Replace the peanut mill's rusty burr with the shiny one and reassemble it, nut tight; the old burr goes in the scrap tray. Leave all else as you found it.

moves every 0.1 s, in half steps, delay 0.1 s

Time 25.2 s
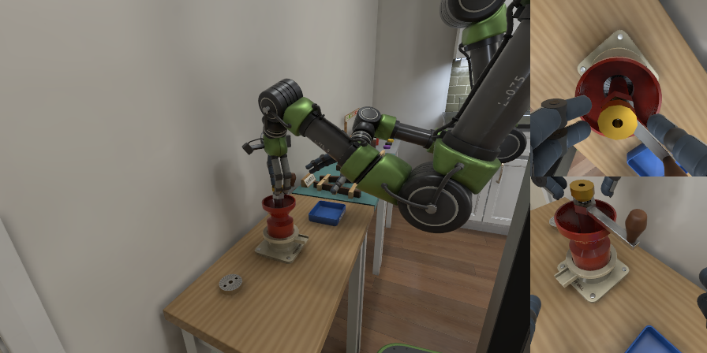C520 R537571435420557485473487595126t500425646i512574647m488574647e656552429 L503566415500600500475500597046t500532646i512469646m488470646e569551353

Lt500495500m500505500
Lt500495500i500505500m500504500
Lt500495500i500505500m500504500
Lt500495500m500504500
Lt500495500i500505500m500504500
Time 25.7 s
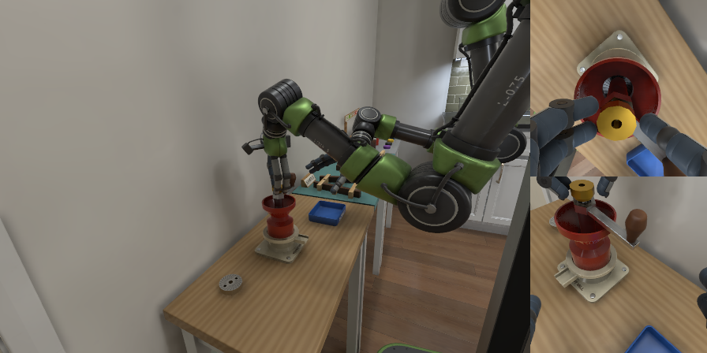C520 R537571435420557485473487595126t500425646i512574647m488574647e656552429 L503566415500600500475500597033t500526646i512476646m488475646e569551353

Lt500495500i500504500m500504500
Lt500499500i500505500m500504500
Lt500497499i500502500m500501500
Lt500491497i500506498m500505498
Lt500485494i500509496m500509497
L502500499500498500500t500484494i500511496m500511497
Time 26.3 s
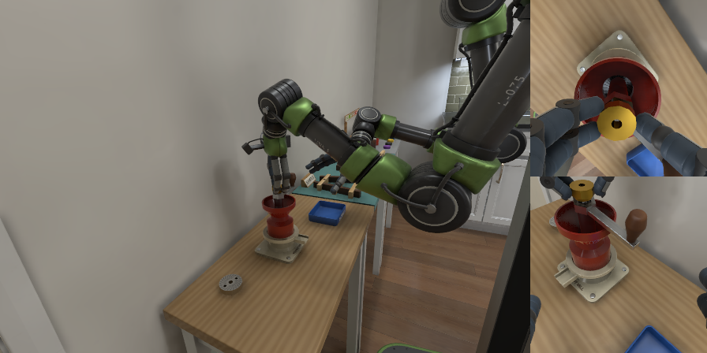C520 R537571435420557485473487595126t500425646i512574647m488574647e656552429 L503566415500600500475500597025t500521645i512480647m488479646e569551353

L502498499500484500500i500512496
L503496498500470500500m500511496
L503492498500458500500
L503486498501456502500
L502470496500466500500
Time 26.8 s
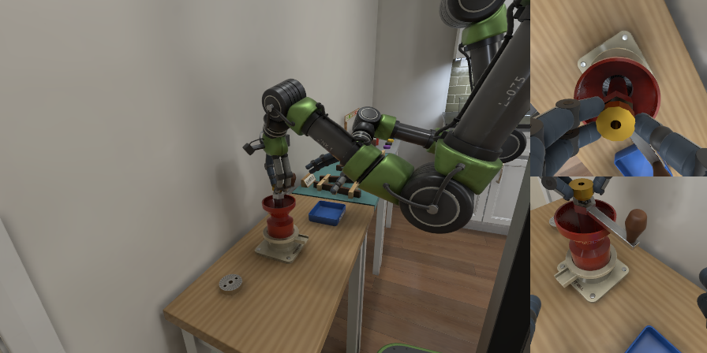C520 R537571435420557485473487595126t500425646i512574647m488574647e656552429 L503566415500600500458500591023t500520645i512480646m488480646e570552353

L504454488
L508454460
L514468423500500500500
L519488390500504500500
L523502370500506500500
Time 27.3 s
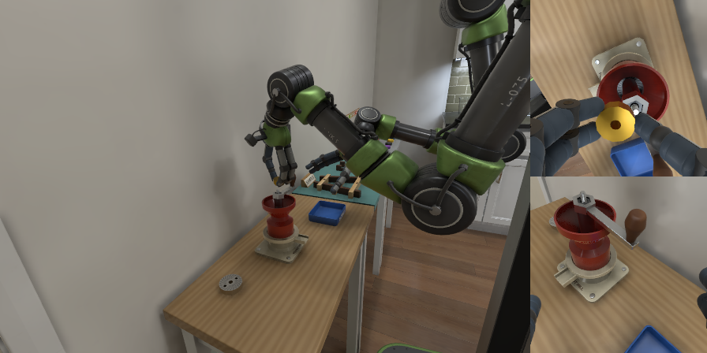C520 R537571435420557484473487595126t500425646i512574647m488574647e656552429 L504559407500600500448500586023t500520645i512480646m488479646e570552352

L525528369500508500500
L523554378500508500500
L521586400500510500500
L515608425500508500500
L512626450498508501500
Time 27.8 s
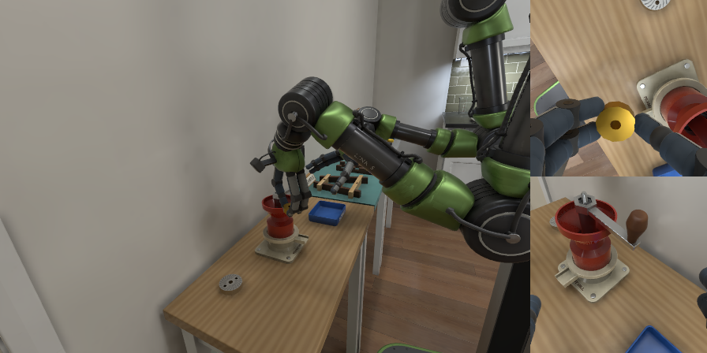C520 R537571435420557485473487595126t500425646i512574647m488574647e656552429 L508568382500600501454499589023t500520645i512480646m488479646e584556339

L508634467498508501500
L506636475498508501500
L506632480500506500500
L507614484500504500500
L505592490
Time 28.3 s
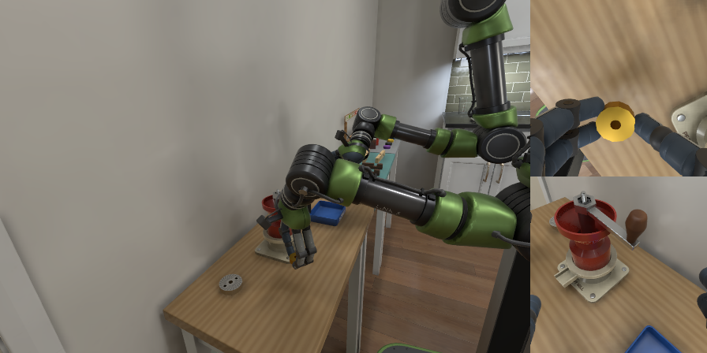C520 R537571435420557485473487595126t500425646i512574647m488574647e656552429 L510599375500600500459500591023t500520645i512480646m488479646e598556334

L503570493
L501554497
L502534499
hold
hold
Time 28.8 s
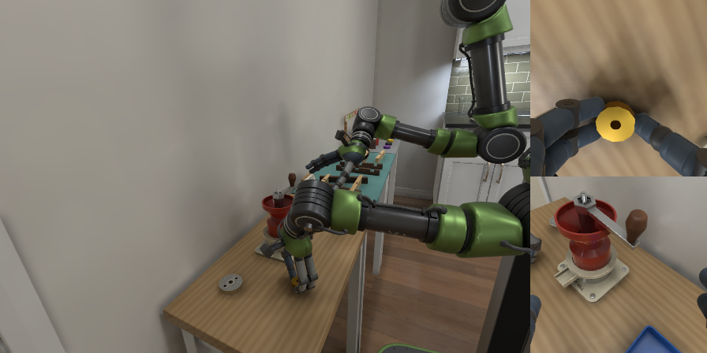C520 R537571435420557485473487595126t500425646i512574647m488574647e656552429 L510611374500600500459500591023t500520645i512480646m488479646e600556333

L503500501500502500500
hold
hold
L502500499500498500500t500490497i500509497m500509498
Lt500497499i500503499m500503499
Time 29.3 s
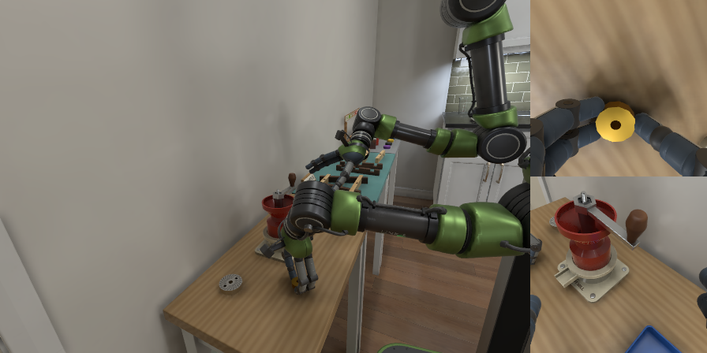C520 R537571435420557485473487595126t500425646i512574647m488574647e656552429 L510611374500600500460500592023t500520645i512480646m488480646e600556333

Lt500501500i500499500m500499500
L502496499t500502500i500498500m500498500
L500474500t500503500i500497500m500497500
L498446504t500499500i500499500m500499500
L483414515500502500500t500505500i500495500m500495500
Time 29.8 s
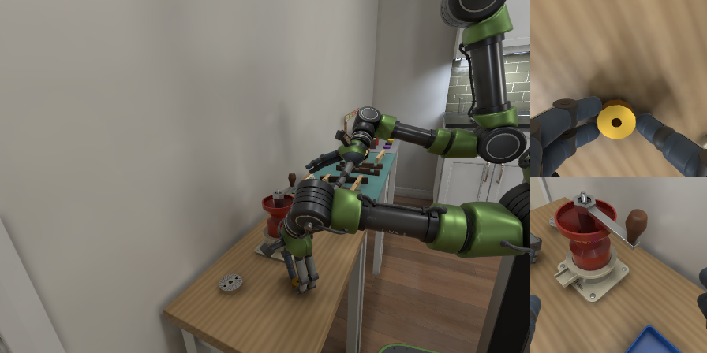C520 R537571435420557485473487595126t500425646i512574647m488574647e656552429 L510609374500600500459500591029t500523645i512477646m488477646e600556333

L468396529500504500500t500505500m500496500
L454388543500506500500
L446388550500506500500t500503500
L444388554500506500500i500499500m500499500
L441388553500506500500i500499500
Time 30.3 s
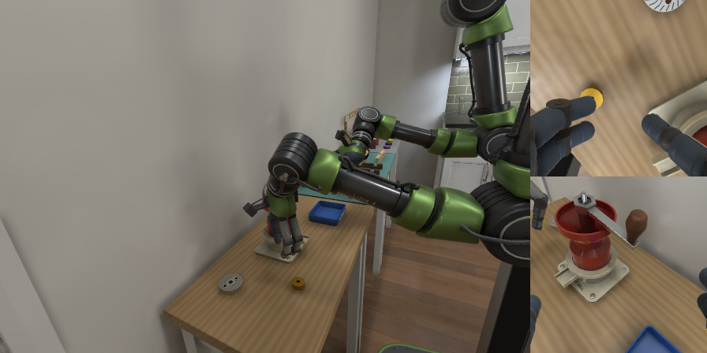C520 R537571435420557485473487595126t500425646i512574647m488574647e656552429 L502587381500600500462500592038t500528645i512473646m488473646e589556337

L444390554500508500500
L444390554500508500500
L446390557500508500500
L451390561500508500500
L461394571500508500500
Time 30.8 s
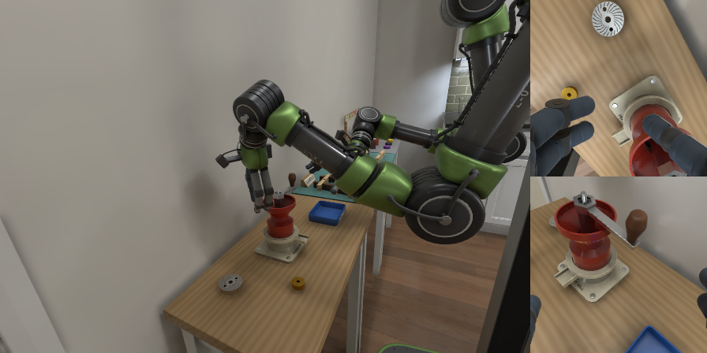C520 R537571435420557485473487595126t500425646i512574647m488574647e656552429 L489564393500600500467500594039t500529645i512472646m488473646e566552346

L481408580500510500500
L522450578500512500500
L563500572500510500500
L591542556501508502500
L596562544503508501500
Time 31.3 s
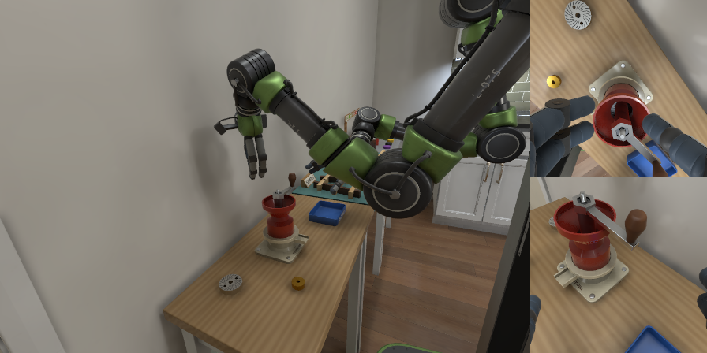C520 R537571435420557485473487595126t500425646i512574647m488574647e657552429 L491552409500600499474501597039t500529645i512472646m488472646e555545357

L574564529
L545558517
L519538507
L506520501
L502504499500500500500
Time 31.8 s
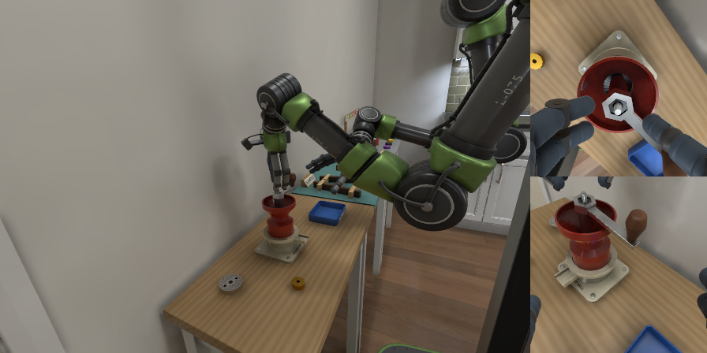C520 R537571435420557485473487595126t500425646i512574647m488574647e656552429 L503564415500600500477500597039t500529645i512472646m488472646e567551354

hold
L503498498
L503502498
L502514499
L502530499
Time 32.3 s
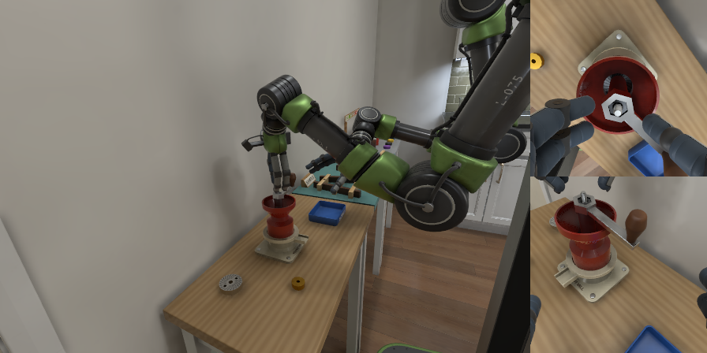C520 R537571435419557485473487595126t500425646i512574647m488574647e656552429 L503564415500600500477500597039t500529645i512472646m488472646e568551353

L502544499
L503550498
L503550498
L502544499
L502530499
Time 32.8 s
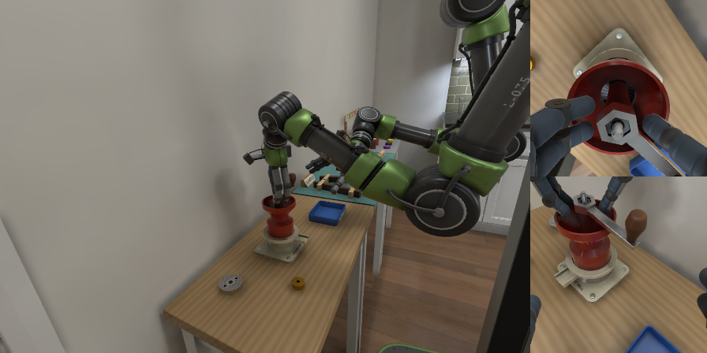C520 R537571435420557485473487595126t500425646i512574647m488574647e656552429 L503574415500600500477500597039t500529645i512472646m488472646e571552351

hold
hold
Lt500496500i500504500m500503500
Li500505500m500504500
Lt500496500
Lt500496500i500505500m500504500
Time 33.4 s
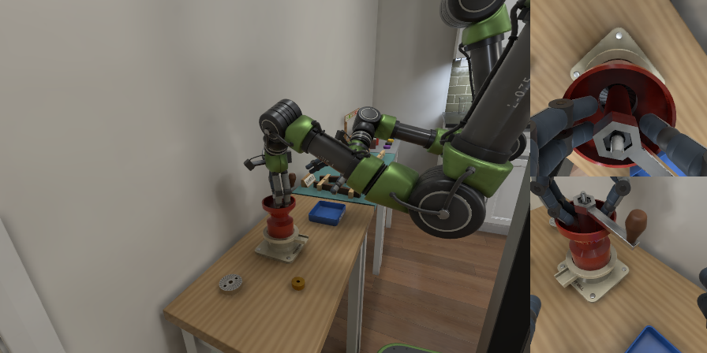C520 R537571435420557485473487595126t500425646i512574647m488574647e656552429 L503577415500600500477500597033t500526645i512476646m488475646e572553350

Lt500496500i500505500m500504500
Lt500496500m500504500
Lt500496500i500505500m500504500
Lt500496500i500505500m500504500
Lt500496500m500504500
Lt500501500i500505500m500504500
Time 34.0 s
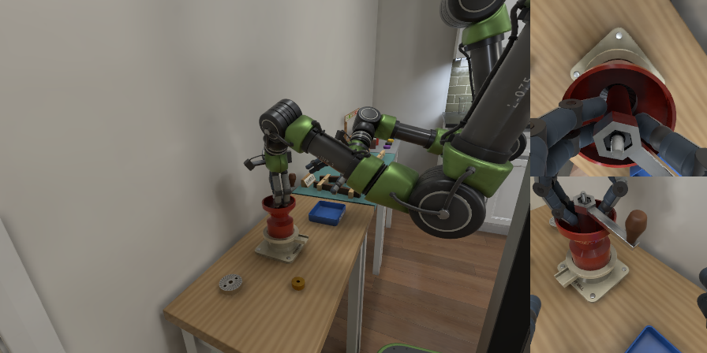C520 R537571435420557485473487595126t500425646i512574647m488574647e656552429 L503577415500600500477500597019t500519645i512483647m488482646e572553350

Li500499500m500504500
Lm500504501
Li500499499m500504500
Lt500495499i500505499m500503499
Lt500487495i500512496m500508496
Li500511497
L502496499t500487495i500511496m500510496
L502482499t500485494i500513495m500512495
L502464499t500484494i500514495
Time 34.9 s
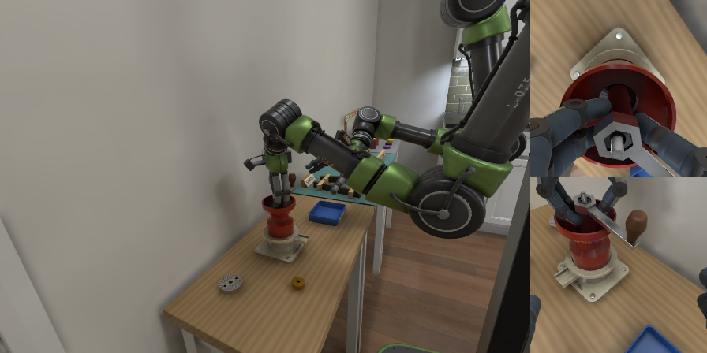C520 R537571435420557485473487595126t500425646i512574647m488574647e656552429 L503577415500600500477500597015t500518644i512485646m488486646e572553350

L502444499501498502500t500483493i500515494m500513494
L502428499501494502500t500480491i500517493m500515493
L502414499500488500500t500478490i500519492m500517493
R501500497t500504500i500496500m500496500 L502396499500486500500t500477489i500520491m500518492
R489512486t500512500i500488500m500488500 L502388499500484500500
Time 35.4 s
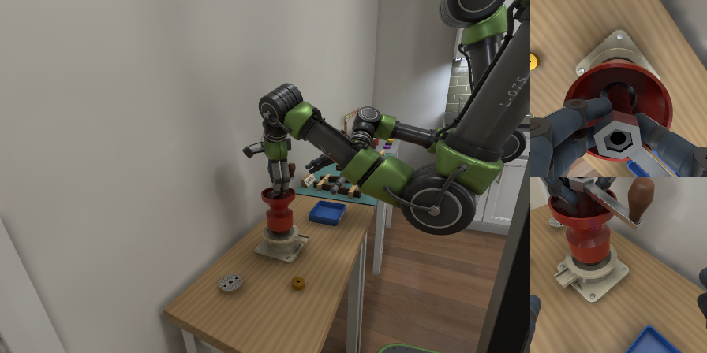C520 R537571435420557485473487595126t500425646i512574647m488574647e656552429 L503567415500600500474500597014t500517644i512486646m488486646e569551353

R473530472 L502388499500484500500
R454550453t500511499i500489499m500489499 L502390499500484500500
R442564440t500511499i500490499m500490499 L500392496500484500500
R433572433t500511500i500489500m500489500 L488402477500482500500
R430572433t500512500i500488500m500488500 L474416457500482500500
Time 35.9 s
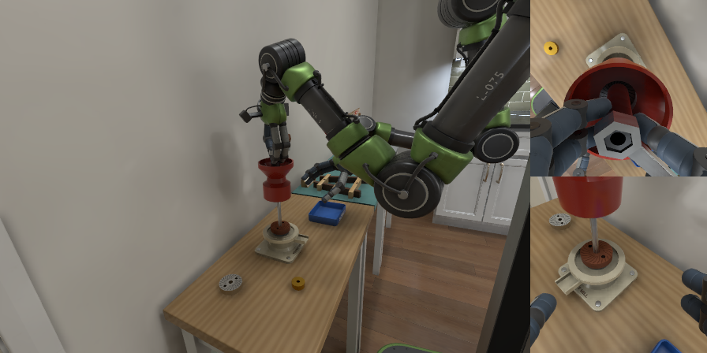C520 R530578428420557485473487595100t500440645i512558647m488558647e654553433 L503544415500600500463500593014t500517644i512486646m488487646e560547360

R434564442t500503500i500497500m500497500 L453444428500482500500
R440550452t500512500i500491500m500491500 L438466407500484500500
R446536465t500505500i500495500m500495500 L429486393500484500500
R448526473t500510500i500492500m500492500 L427492390500484500500
R451520481t500501500i500498500m500498500 L427496390500484500500
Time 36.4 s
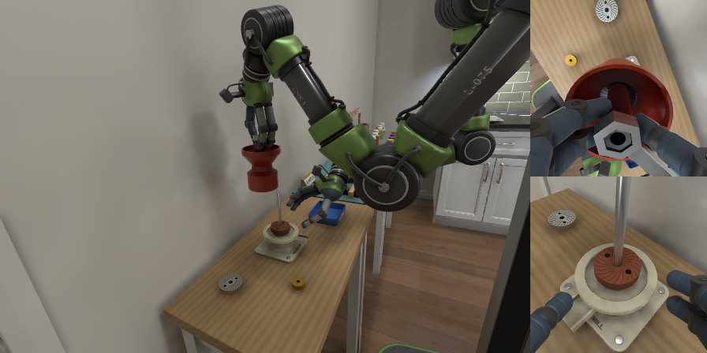C520 R516591417420557485473487595074t500455646i512546647m488546647e643555438 L493533400500600500451500587014t500517644i512486646m488487646e551543358

R451516486t500499500 L427494390500484500500
R454512491 L428494391500484500500
R457510491 L427494393500486500500
R472506493 L433494398501486502500
L438494407499488503500
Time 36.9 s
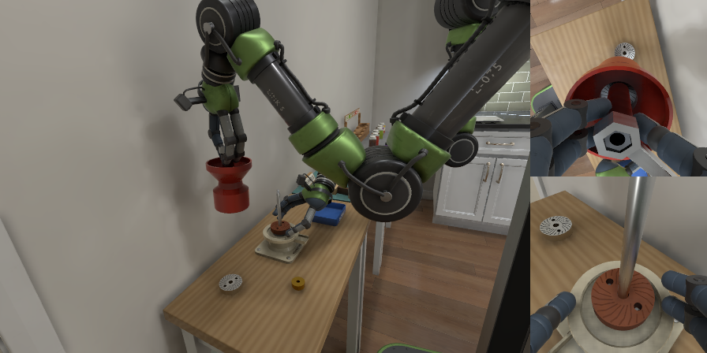C520 R505595414419557485473487595071t500455646i512543647m488543647e632556439 L476533377501600500441500581014t500517644i512486646m488487646e543541348

L453492428499490503500
L467492447498492501500
R504498502501500502500 L485492472
hold
hold
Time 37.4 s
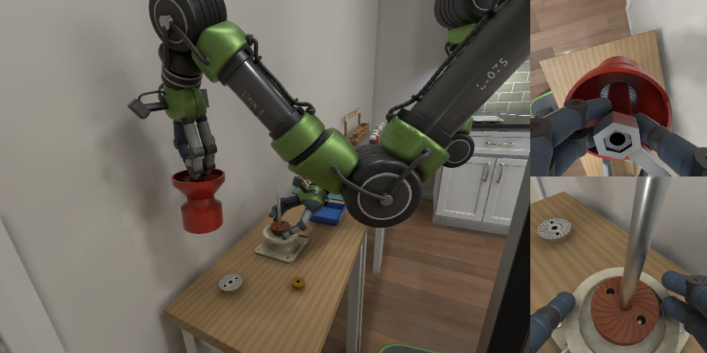C520 R503596413419557485473487595071t500455645i512543647m488543647e630556439 L465533361500600500435500576014t500517644i512486646m488487646e538538341

hold
Li500521490m500517493
L503494501
R506498501
R506496501
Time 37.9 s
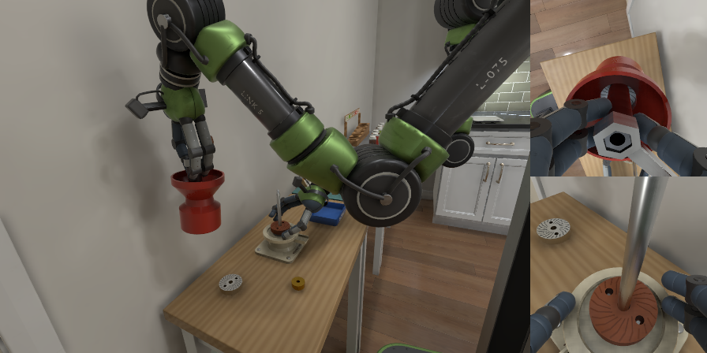C520 R503596413419557485473486595071t500455645i512543647m488543647e630556439 L465533361500600500435500576014t500517644i512486646m488487646e538538341

hold
hold
hold
R506502501
R506506501t500504500i500496500m500496500
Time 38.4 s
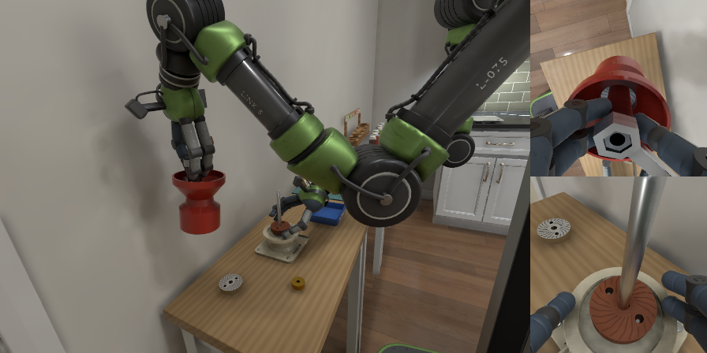C520 R504595414419557485473486595071t500455645i512543647m488543647e631556439 L465534361500600500435500576014t500517644i512486646m488487646e538538341

Rt500512500i500488500m500488500
Rt500512500i500488500m500488500
Rt500512500i500488500m500488500
Rt500501500i500501500m500499500
Rt500507498i500496499m500493499
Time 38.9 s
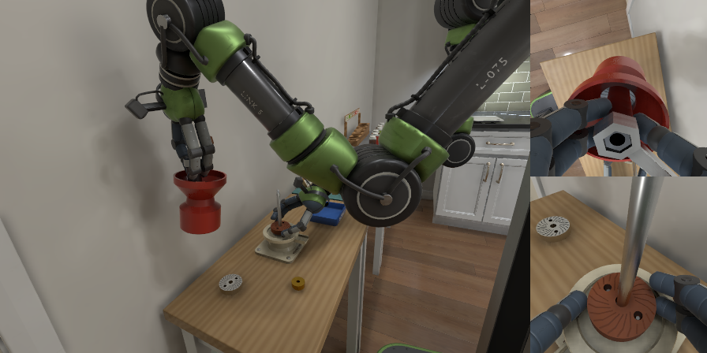C520 R504596414419557485473486595050t500466646i512532647m488535647e631556439 L465534361500600500435500576014t500517644i512486646m488487646e538538341

Rt500517494i500490497m500485496
Rt500523492i500484496m500480495
R503496501t500520494m500479495
R503484501500500500500t500523493i500487497m500471493
R504468502m500470493
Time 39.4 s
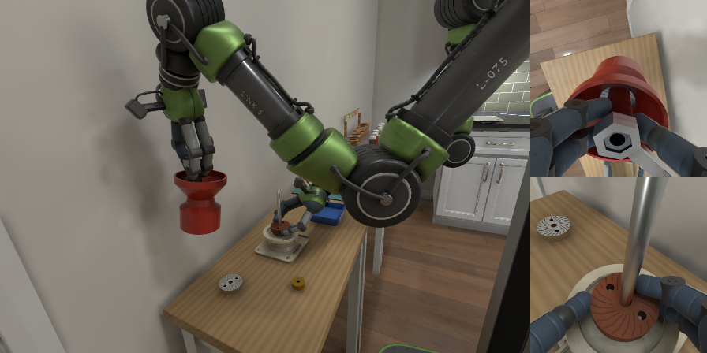C520 R504596413419557485472486595040t500471643i512519643m488537647e631556439 L465534361500600500435500576014t500517644i512486646m488487646e538538341

R502442503m500469493
R502418503t500520494i500497499m500473494
R504400502t500518496i500498500m500475495
R504392502t500517496i500501500m500477495
R503390501t500515497m500478496
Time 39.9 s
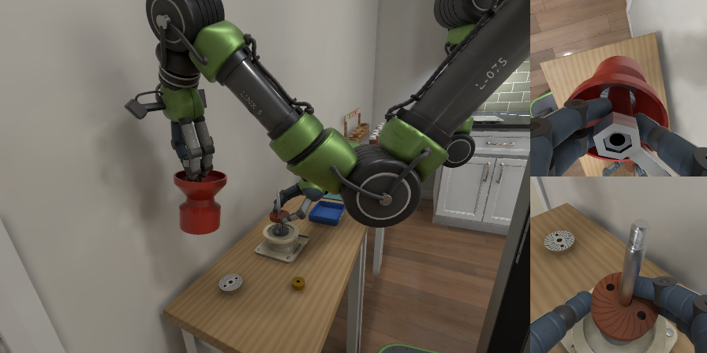C520 R504585414420557485472486595038t500471644i512515643m488537647e631556439 L465534361500600500435500576014t500517644i512486646m488487646e538538341

R501388502t500514497i500501500m500479496
R501390502t500513497i500501500m500478496
R506394506500500500500t500512498i500502501
R525422522501502497500
R548456543500506496500i500502501m500479496
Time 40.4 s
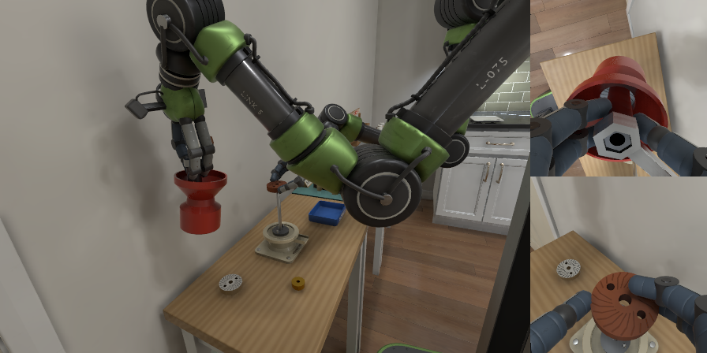C520 R504562414420557485472486595039t500471645i512517643m488537647e626556439 L465534361500600500435500576014t500517644i512486646m488487646e538538341

R572502564500510493500t500512497m500482496
R584536575500514493500t500511497i500502500
R586562579502514492500t500510498i500502501m500483497
R582576576501514490500t500509498i500502500m500484497
R577584572501514490500m500481496
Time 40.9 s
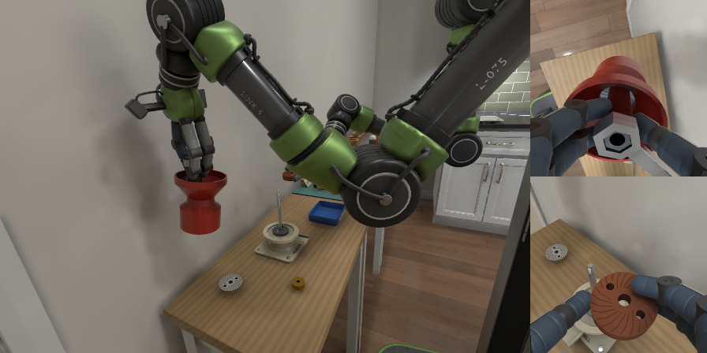C520 R517563426422561491479487597040t500470645i512519644m488537647e638556438 L465534361500600500435500576014t500517644i512486646m488487646e538538341

R576588570501514490500t500510498
R574590567501516490500
R574592567501516490500t500512497i500499500m500481496
R570592565501514490500m500480496
R567588560502512492500
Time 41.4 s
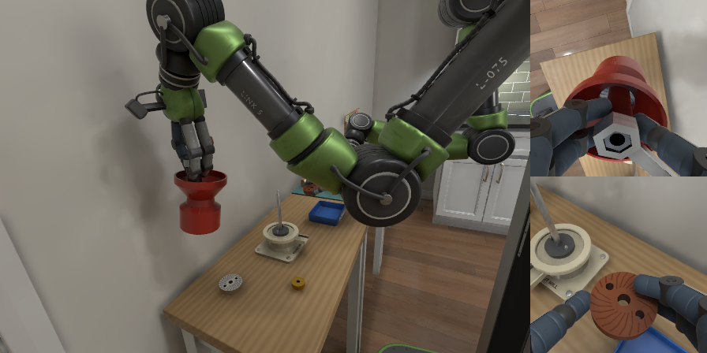C520 R534584443426567499489489599041t500470645i512520644m488536647e655553429 L465534361500600500435500576014t500517644i512486646m488487646e538538341

R554572549502510492500
R541554536501510494500
R524530520
Lt500478490i500522489m500516493
R507502503t500511497i500501500m500481496
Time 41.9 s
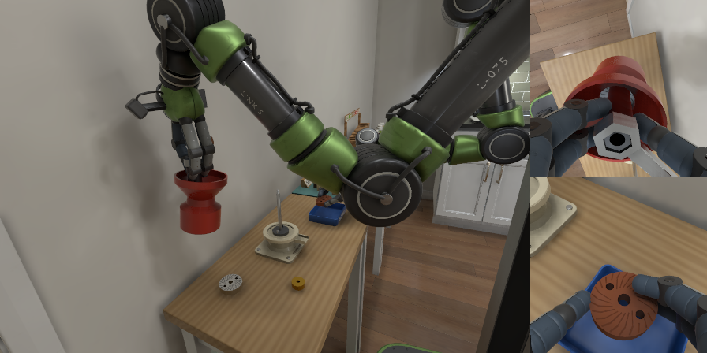C520 R543597452429570504495489599041t500470645i512519644m488536647e657551424 L465534361500600500435500576014t500517644i512486646m488487646e538538341

hold
hold
R503516505
R504532510t500512497i500499500m500480496
R502544511500502500500t500513497i500498500m500479496
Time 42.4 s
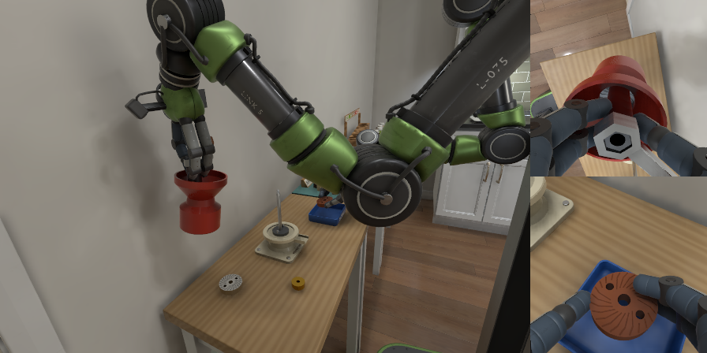C520 R544598452429571505495488599041t500470645i512520644m488536647e657551424 L465534361500600500435500576014t500517644i512486646m488487646e538538341

R502544508
R502542503
R503536501
R504524500t500511497i500501500m500481496
hold
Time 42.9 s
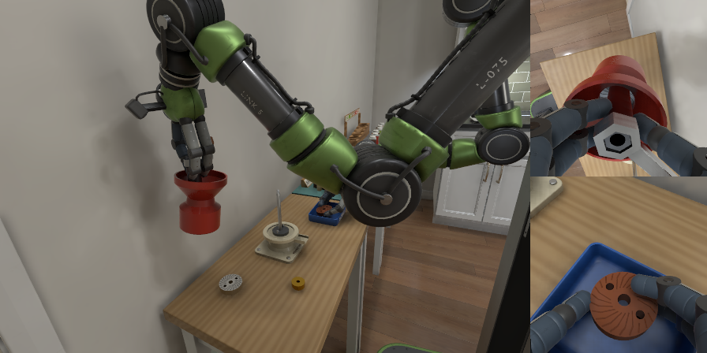C520 R544608454429571505496488599040t500470645i512518644m488536647e655552424 L465534361500600500435500576014t500517644i512486646m488487646e538538341

R504502500t500510498m500482496
Rm500481496
Rt500511498m500480496
R503500501t500509498m500485497
R503500501500498500500t500503499m500495499
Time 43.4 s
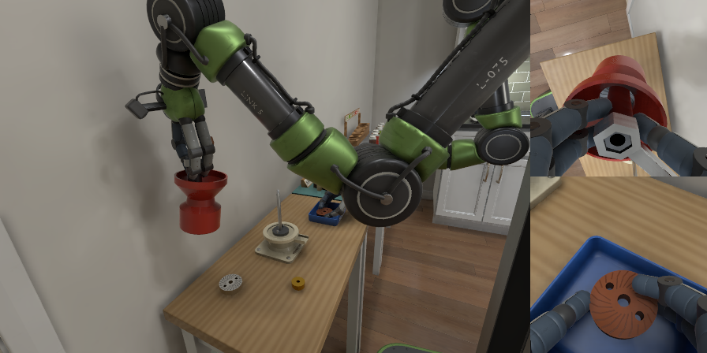C520 R544609454429571505496488599041t500470645i512519644m488536647e655552424 L465534361500600500435500576014t500517644i512486646m488487646e538538341

Rt500499500i500501500m500501500
Rt500498500i500502500m500502500
R502494499t500499500i500501500m500501500
R502474499t500499500i500502500m500501500
R502452499t500494500i500510501m500506500
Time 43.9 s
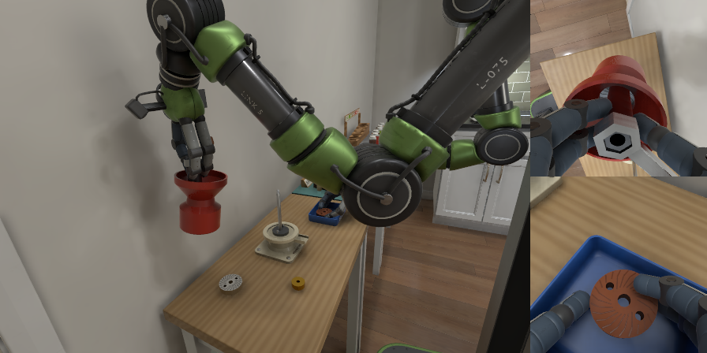C520 R544609454429571505495488599045t500468645i512521644m488539647e655552424 L465534361500600500435500576014t500517644i512486646m488487646e538538341

R502432492t500493500i500515501
R499426479t500496500i500512501m500502499
R491430447499498503500t500490500i500516501m500508499
R484436416500496504500i500512501m500505500
R477442390500496507500i500510501m500502500
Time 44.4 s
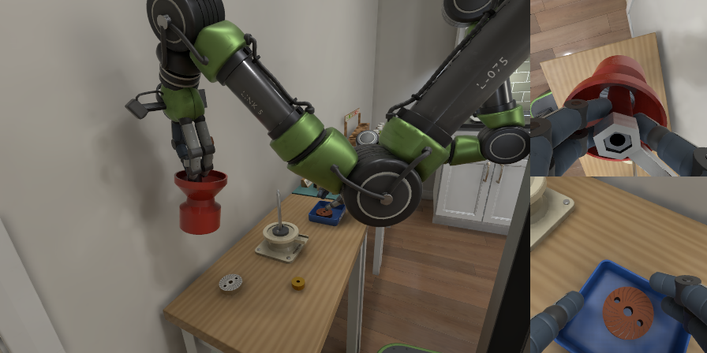C520 R543597450429571505495488599061t500461645i512535646m488543647e658551425 L465534361500600500435500576014t500517644i512486646m488487646e538538341

R475444376500496507500m500498500
R473446373500496507500
R468450372500494507500
R456460375500494507500
R440472377498494508500
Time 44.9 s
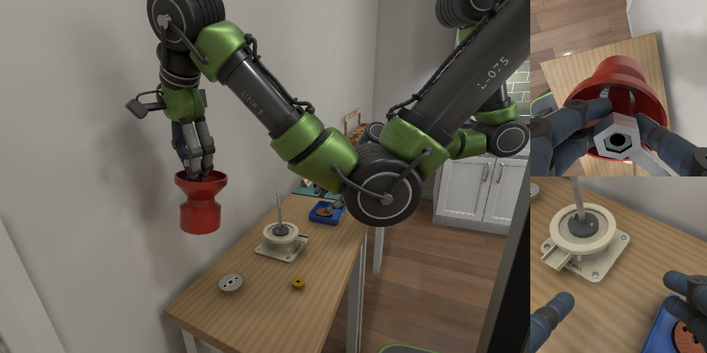C520 R537585425427568504493487599074t500454645i512545647m488545647e663551438 L465533361500600500435500576014t500517644i512486646m488487646e538538341

R424488385498494508500
R413500394
R403514404500494507500
R397522413500494507500
R392532421498494508500
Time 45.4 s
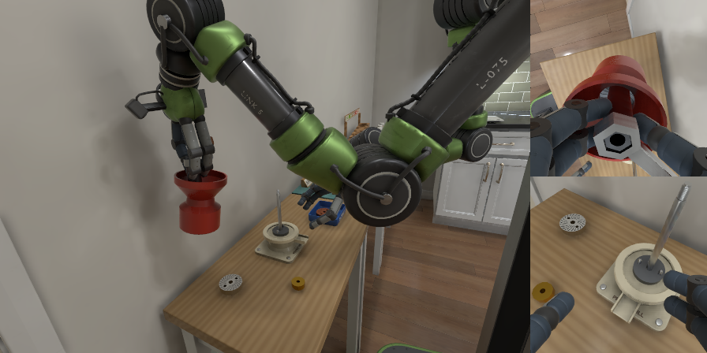C520 R520583401423564501490487599074t500454645i512545647m488545647e644555443 L465534361500600500435500576014t500517644i512486646m488487646e538538341

R389536427500496507500
R387542436499496506500
R384546442500496507500
R386550448499494506500
R389550453499496506500
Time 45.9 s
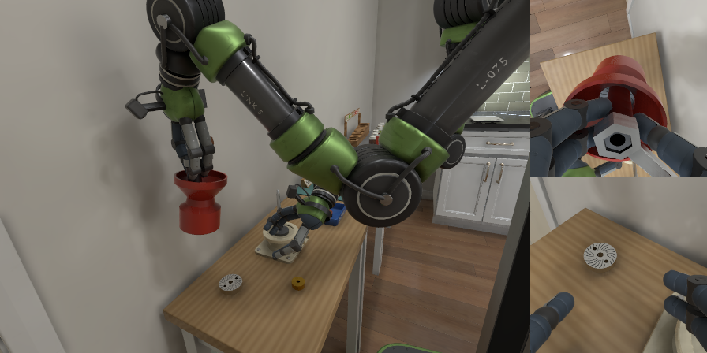C520 R496591384420560498488487598074t500454645i512545647m488545647e619555434 L465534361500600500435500576014t500517644i512486646m488487646e538538341

R410542464500496504500
R431532476500498504500
R463518490
hold
hold
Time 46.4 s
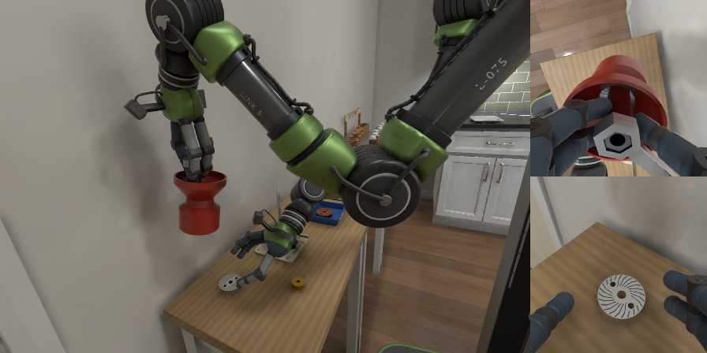C520 R477600376418558496486486598074t500454645i512545647m488545647e600550427 L465534361500600500435500576014t500517644i512486646m488487646e538538341

hold
hold
hold
R487510501
R474524500
